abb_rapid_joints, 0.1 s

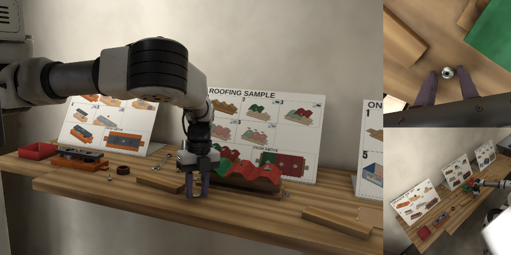R joints 87 100 -109 112 -87 69 -31, 614 -250 12, -1 1 -100, 81 -58 -1, 34. Torso joints 670. Base. Camera -138 -675 396, 84 50 -22, 52 -86 3
MoveAbsJ [86.7,100.2,-108.7,112.5,-86.7,69.3,-30.9], vmax, fine, tool0;
g_MoveTo 34.5;
Set_torso [670.3];
Set_base [0.0,0.0,0.0];

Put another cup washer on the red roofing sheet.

g_MoveTo 3.0;
Set_base [-0.1,0.0,0.0];
